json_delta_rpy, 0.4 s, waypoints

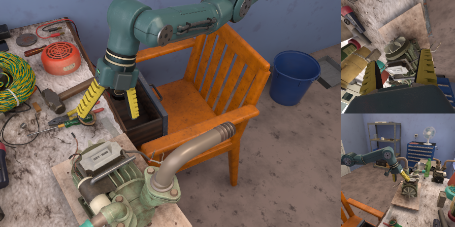R 632 216 221, 36 18 -91, -93 11 -35, 92. Camera 741 720 801, -31 -58 -75, -89 45 3

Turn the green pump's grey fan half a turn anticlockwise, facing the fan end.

{"arm": {"position": {"x": 35.0, "y": -35.1, "z": -52.7}, "rotation": {"roll": -1.9, "pitch": -4.8, "yaw": 16.4}}}
